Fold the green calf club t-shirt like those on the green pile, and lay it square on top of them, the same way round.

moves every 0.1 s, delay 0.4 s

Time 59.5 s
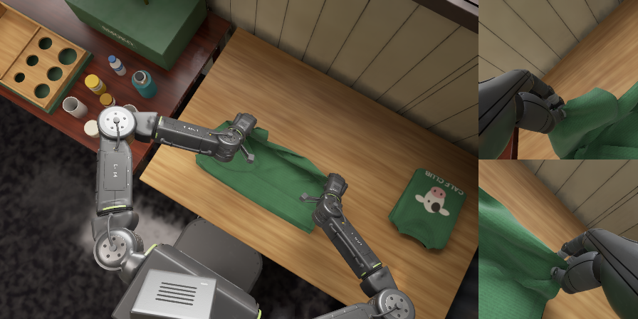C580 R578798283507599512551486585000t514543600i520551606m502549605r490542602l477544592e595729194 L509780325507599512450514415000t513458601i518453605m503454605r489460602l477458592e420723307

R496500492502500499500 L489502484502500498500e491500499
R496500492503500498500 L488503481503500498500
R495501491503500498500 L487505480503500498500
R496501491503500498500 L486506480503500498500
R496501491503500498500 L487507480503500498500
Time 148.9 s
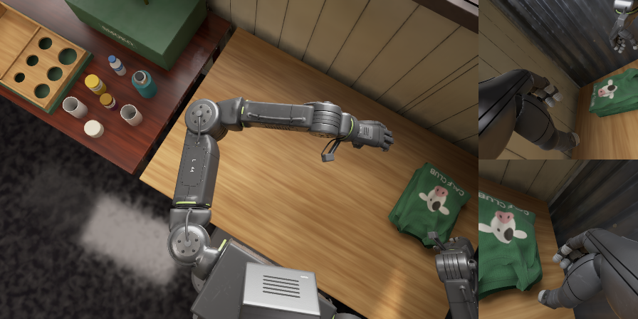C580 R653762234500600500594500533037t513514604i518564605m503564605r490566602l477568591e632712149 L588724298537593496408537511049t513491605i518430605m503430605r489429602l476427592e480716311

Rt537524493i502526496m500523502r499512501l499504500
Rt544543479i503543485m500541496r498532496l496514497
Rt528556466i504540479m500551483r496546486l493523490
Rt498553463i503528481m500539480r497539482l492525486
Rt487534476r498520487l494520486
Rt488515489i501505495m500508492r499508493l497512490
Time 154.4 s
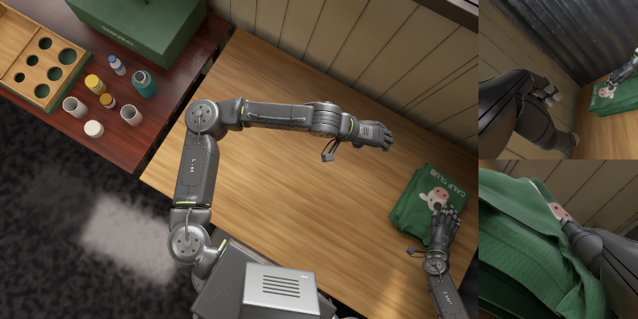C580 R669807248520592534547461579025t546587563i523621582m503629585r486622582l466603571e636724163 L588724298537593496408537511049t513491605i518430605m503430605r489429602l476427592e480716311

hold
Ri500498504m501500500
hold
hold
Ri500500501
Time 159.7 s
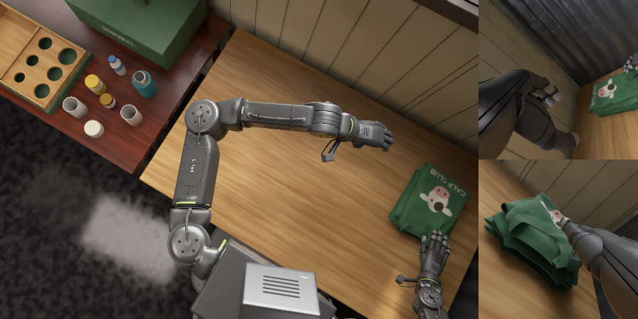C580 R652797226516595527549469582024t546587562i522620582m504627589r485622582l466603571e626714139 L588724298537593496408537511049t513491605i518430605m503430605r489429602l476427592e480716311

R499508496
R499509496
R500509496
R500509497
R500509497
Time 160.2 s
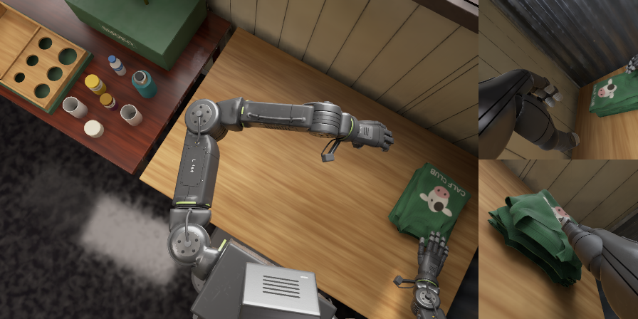C580 R652800225516595527549469582024t546587562i522620582m504627588r485622582l466603571e627715140 L588724298537593496408537511049t513491605i518430605m503430605r489429602l476427592e480716311

R501509497
R502508497
R503506496
R505504495
R507502494
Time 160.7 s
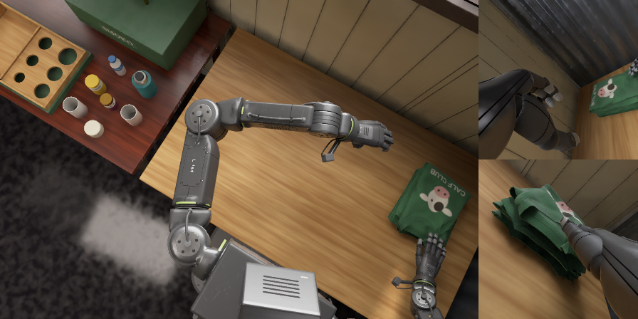C580 R652804224516595527549469582024t546587562i522620582m504627588r485622582l466603571e628716141 L588724298537593496408537511049t513491605i518430605m503430605r489429602l476427592e480716311

R507502494
R507501495
R506501495
R505500496m500502497
R503500497m500503496
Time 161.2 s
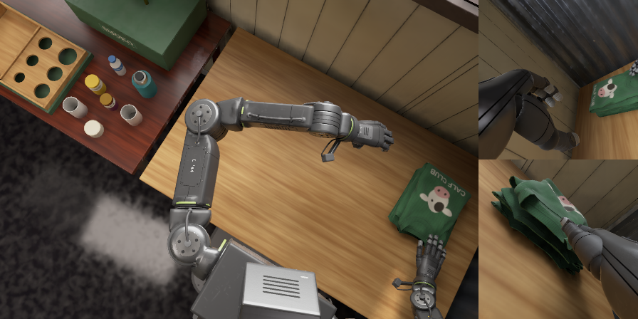C580 R655806222516595527549469582024t546587562i522620582m504627588r485622582l466603571e628716142 L588724298537593496408537511049t513491605i518430605m503430605r489429602l476427592e480716311

hold
Rm499503495
hold
Rm500501498
hold
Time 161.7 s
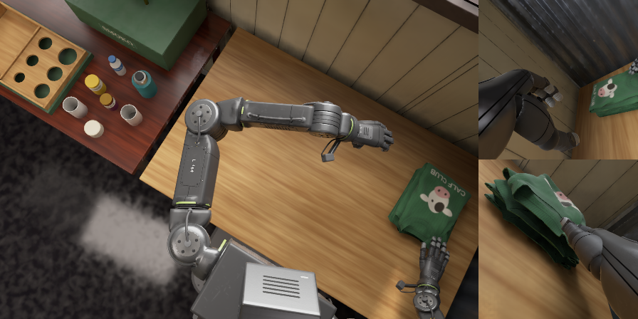C580 R657807220516595527549469582024t546587562i522620582m504628588r485622582l466603571e628716142 L588724298537593496408537511049t513491605i518430605m503430605r489429602l476427592e480716311

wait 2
R500501499
R500503499m499503496
R500504499m499503495
R500504499m499503495
Rm499503495
Rm499503495
Rm499502495
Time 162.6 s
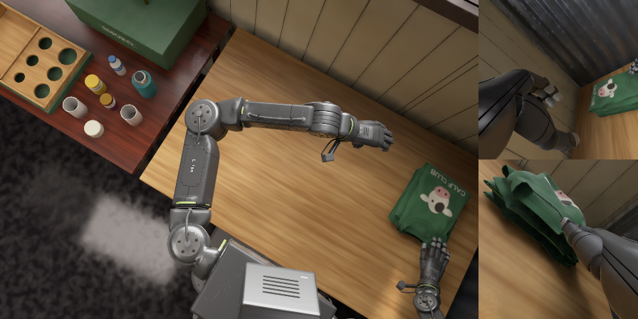C580 R658808220516595527548469582024t546587562i522620582m504628587r485622582l466603571e629716143 L588724298537593496408537511049t513491605i518430605m503430605r489429602l476427592e480716311

Rm499503494
Rm499503493
Rm499504492
Rm499502494
Ri500500499m500499502
Rm500497506
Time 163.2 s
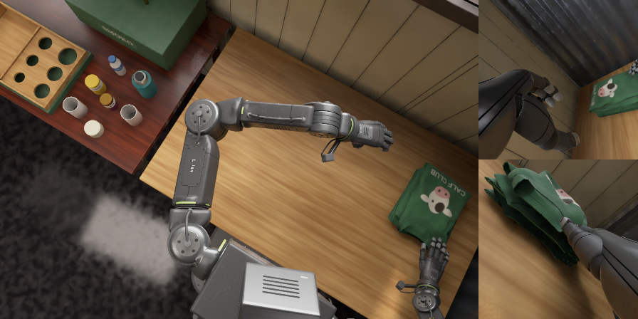C580 R658808220516595527548469582026t546587562i522621582m504631584r485622582l466603571e629716143 L588724298537593496408537511049t513491605i518430605m503430605r489429602l476427592e480716311

Rm501497506
R499494499m501497505
R499489499i500500501m500497504
R498480499499500501500
R498472500
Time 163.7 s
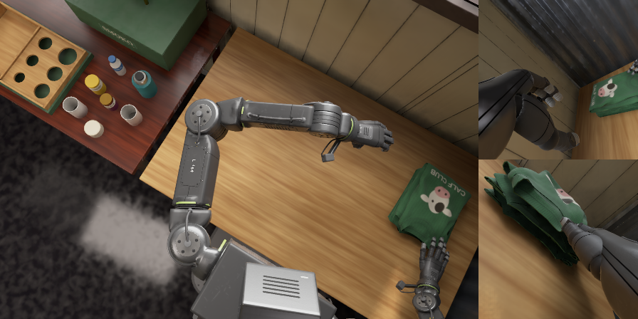C580 R658809220516595527549469582026t546587562i523621581m503632581r485622582l466603571e629716143 L588724298537593496408537511049t513491605i518430605m503430605r489429602l476427592e480716311

R497464501498502502500
R497459503497505503500
R497456507495508504500
R498456511493511505500
R497457514492512506500
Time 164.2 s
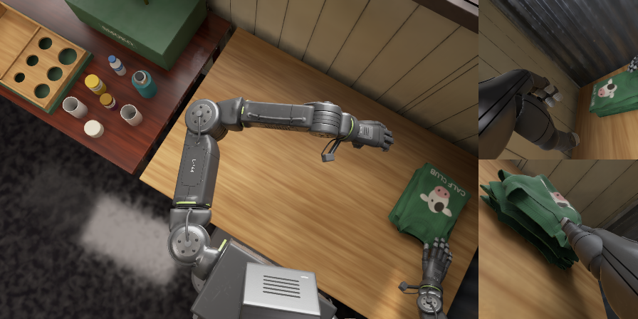C580 R658802220515595525549470582025t546587562i523621581m503629586r485622582l466603571e626713138 L588724298537593496408537511049t513491605i518430605m503430605r489429602l476427592e480716311

R497458516492513507500
R496457515492513508500
R496457513492513508500
R497456511492513508500
R497457510493512508500
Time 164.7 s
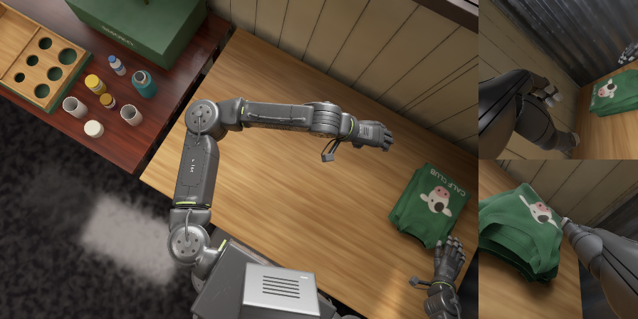C580 R657783224512598515563481575025t546587562i523621581m503629586r485622582l466603571e625705137 L588724298537593496408537511049t513491605i518430605m503430605r489429602l476427592e480716311

R498459508494511507500
R498463507495510506500
R498470505496508505500
R498478503497506504500
R499487501
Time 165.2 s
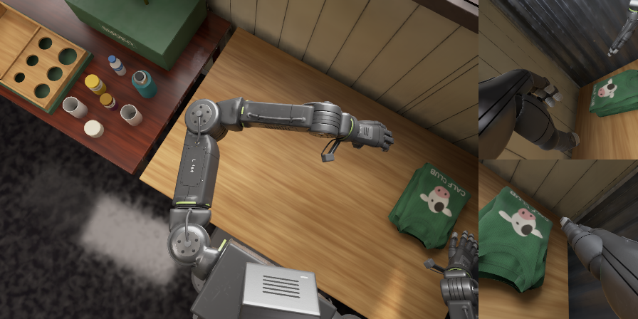C580 R657767228503600503576495564025t546587562i523621581m503629586r485622582l466603571e626704139 L588724298537593496408537511049t513491605i518430605m503430605r489429602l476427592e480716311

hold
R499497500
hold
hold
hold
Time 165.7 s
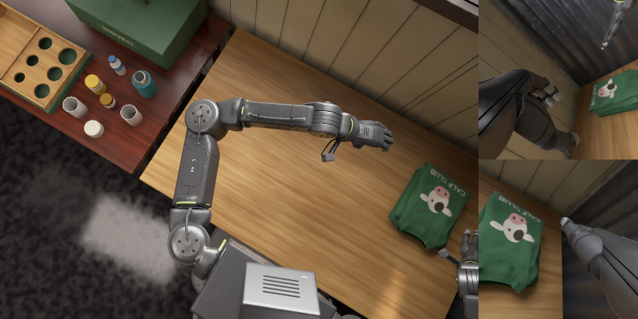C580 R656757230497600498582503557025t546587562i523621581m503629586r485622582l466603571e628706142 L588724298537593496408537511049t513491605i518430605m503430605r489429602l476427592e480716311

R499503501501499499500
R499509501502497498500
R500516503503495496500
R501523504505493495500
R502530505507491493500
R502534505508489492500
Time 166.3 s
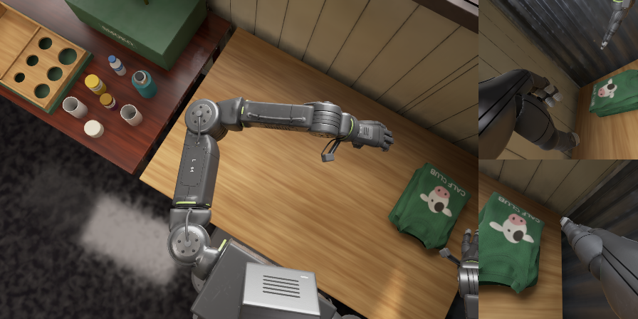C580 R657758230498600499582502558025t546587562i523621581m503629586r485622582l466603571e628706142 L588724298537593496408537511049t513491605i518430605m503430605r489429602l476427592e480716311

R501537504508488491500
R501538504509488491500
R501539504509488491500
R501540503509488491500
R500539503508488491500
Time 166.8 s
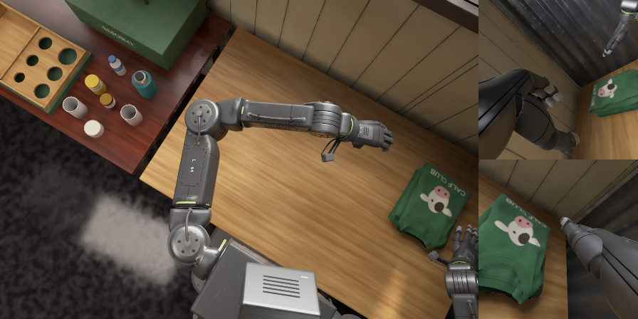C580 R658770233507599508573489567025t546587562i523621581m503629586r485622582l466603571e628706141 L588724298537593496408537511049t513491605i518430605m503430605r489429602l476427592e480716311

R500540502508488492500
R500539502507490493500
R500539501506491495500
R500536501505493496500
R500533500505494497500
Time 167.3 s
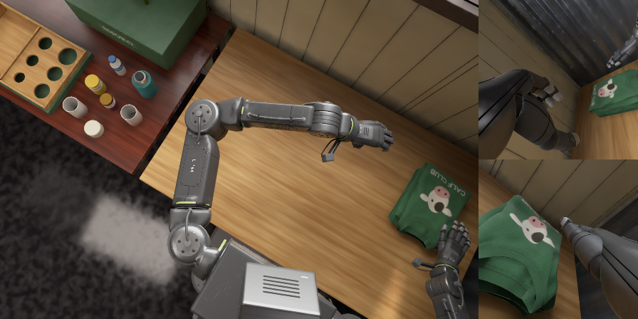C580 R660788235518595524557470576025t546587562i523621581m503629586r485622582l466603571e629711144 L588724298537593496408537511049t513491605i518430605m503430605r489429602l476427592e480716311

R500526500504496497500
R499519500503497498500
R500513498
R502508497
R504506496
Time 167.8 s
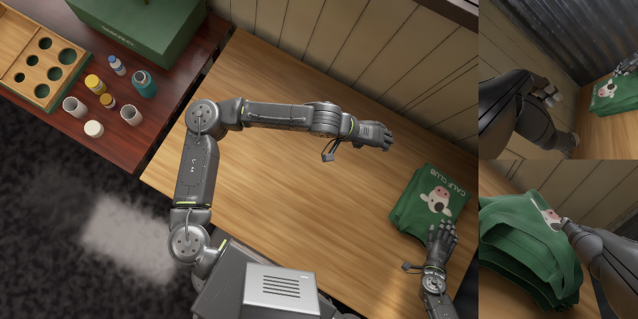C580 R661802236520593532548462579025t546587562i523621581m503629586r485622582l466603571e632719149 L588724298537593496408537511049t513491605i518430605m503430605r489429602l476427592e480716311

R504505497
R504505497
R504505497
R504505497
R504505496
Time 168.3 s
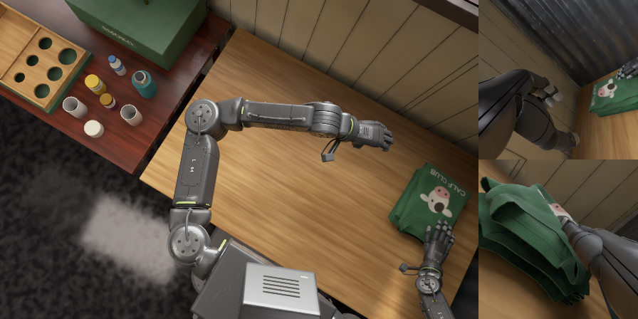C580 R662806235520592533547461579025t546587562i523621581m503629586r485622582l466603571e632721150 L588724298537593496408537511049t513491605i518430605m503430605r489429602l476427592e480716311

hold
hold
hold
hold
Ri500500499
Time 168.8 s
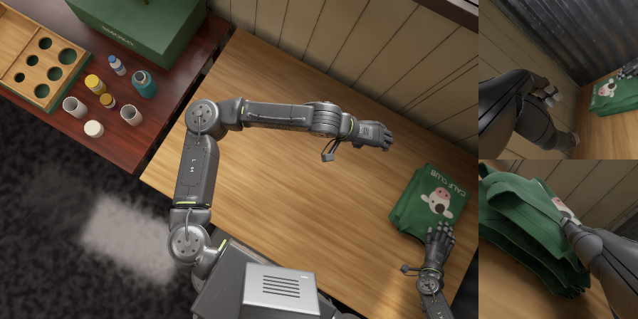C580 R664808234520592534547461579025t546587562i523621581m504629585r485622582l466603571e632722151 L588724298537593496408537511049t513491605i518430605m503430605r489429602l476427592e480716311

hold
R500500499i500499500
Ri500500501
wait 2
Ri500500499
R499499500i500499500
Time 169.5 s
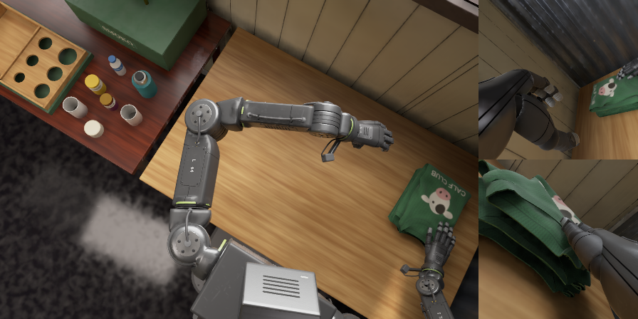C580 R664808234520592534547461579025t546587562i523620581m504629585r485622581l466603571e632723151 L588724298537593496408537511049t513491605i518430605m503430605r489429602l476427592e480716311

R499495500
R499491500i500499500
R499485500
R499481500i500500499
R498479501i500503496
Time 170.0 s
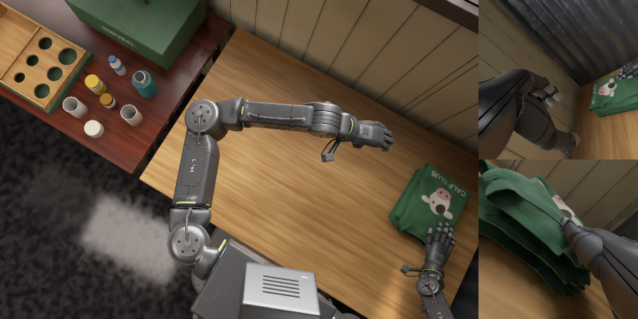C580 R664808234520592534547461579024t546587562i522619583m504629585r485622581l466603571e632722151 L588724298537593496408537511049t513491605i518430605m503430605r489429602l476427592e480716311

R498478502
R495481505
R491485507
R487489511
R483491516
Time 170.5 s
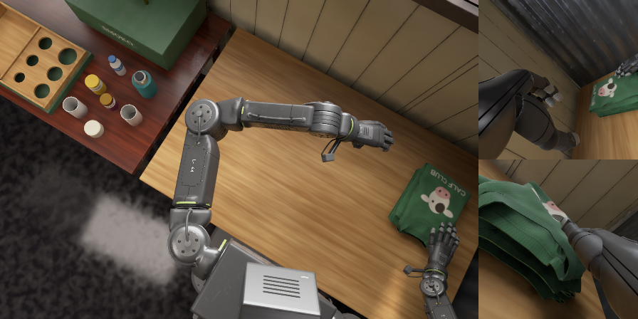C580 R664802234520592533547461579023t546587562i522617586m503629586r485622582l466603571e631718148 L588724298537593496408537511049t513491605i518430605m503430605r489429602l476427592e480716311

R479492519
R477493521
R476495521
R477497521
R477499521
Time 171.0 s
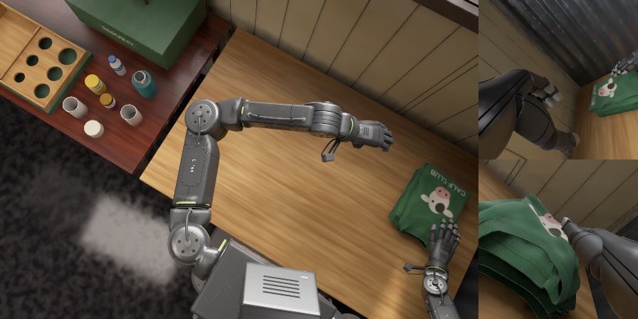C580 R659796239520592533547461579023t546587562i522618585m503629586r485622582l466603571e632718148 L588724298537593496408537511049t513491605i518430605m503430605r489429602l476427592e480716311

R477501521
R477504521
R477506520e505514518
R481508516i500499500
R485509513i500502497
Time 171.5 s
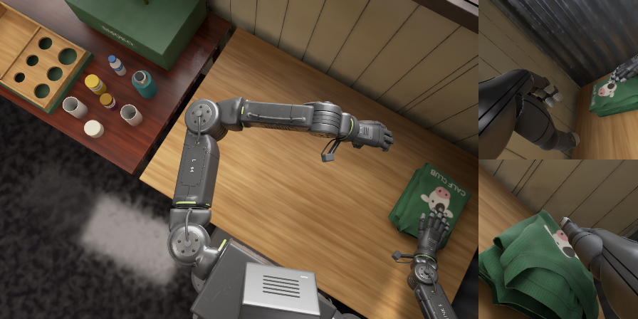C580 R650796248520592533548461579023t546587562i522618585m503629586r485622582l466603571e633722152 L588724298537593496408537511049t513491605i518430605m503430605r489429602l476427592e480716311

R490513508
R493516504
R496519501
R497520500
R498518500
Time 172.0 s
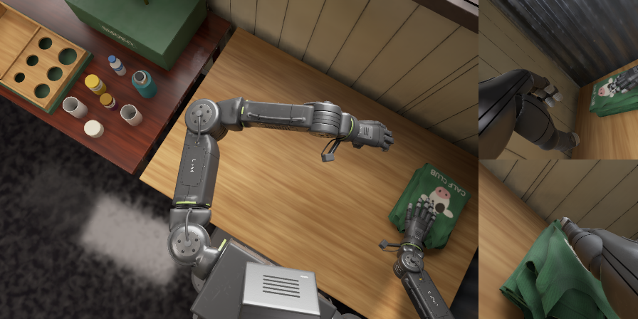C580 R643799254520592533547461579023t546587562i522617585m503629586r485622582l466603571e634727158 L588724298537593496408537511049t513491605i518430605m503430605r489429602l476427592e480716311

R498514500
hold
R499503500
Ri500499500
Ri501503496
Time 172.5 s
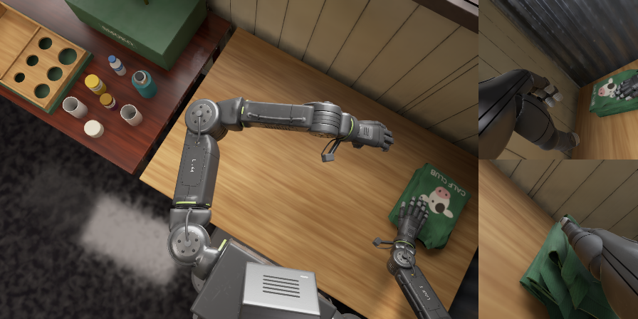C580 R642807255520592533547461579023t546587562i522618585m503629586r485622582l466603571e634732161 L588724298537593496408537511049t513491605i518430605m503430605r489429602l476427592e480716311

Ri501503496
hold
hold
R499496499i500499500
R499492499i500502497m501500500
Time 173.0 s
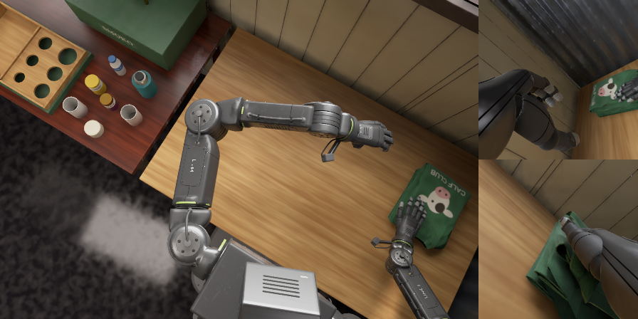C580 R642808255520592533547461579023t546587562i522618584m503629586r485622582l466603571e634733162 L588724298537593496408537511049t513491605i518430605m503430605r489429602l476427592e480716311

R499486500
R499482500
R499480501
R500480502
R501483504
R504486507
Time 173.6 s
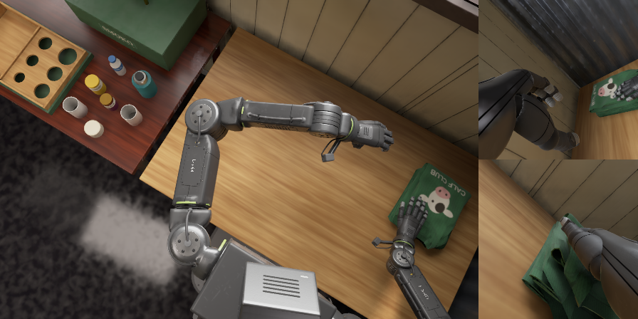C580 R642805255520592533548461579023t546587562i522618585m504629586r485622582l466603571e634731160 L588724298537593496408537511049t513491605i518430605m503430605r489429602l476427592e480716311

R506489512
R510491517i500499500
R512492522i500502497
R514494523
R513495524
